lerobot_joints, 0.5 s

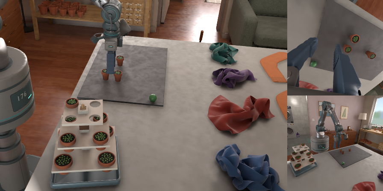R joints -17 29 109 5 43 -4, 515 164 989, -3 5 -100, -30 95 6, 50. Torso joints 225. Base. Camera 960 -966 1679, -21 79 -57, 96 29 5
{"j1.pos": -17.0, "j2.pos": 28.7, "j3.pos": 108.7, "j4.pos": 5.1, "j5.pos": 43.5, "j6.pos": -4.4, "grip.pos": 55, "t1.pos": 224.7, "forward.pos": 0.0, "left.pos": 0.0, "turn_left.pos": 0.0}

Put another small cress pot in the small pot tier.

{"j1.pos": -27.3, "j2.pos": 35.9, "j3.pos": 103.9, "j4.pos": 5.7, "j5.pos": 40.0, "j6.pos": 3.2, "grip.pos": 55, "t1.pos": 224.7, "forward.pos": 0.0, "left.pos": 0.0, "turn_left.pos": 0.0}
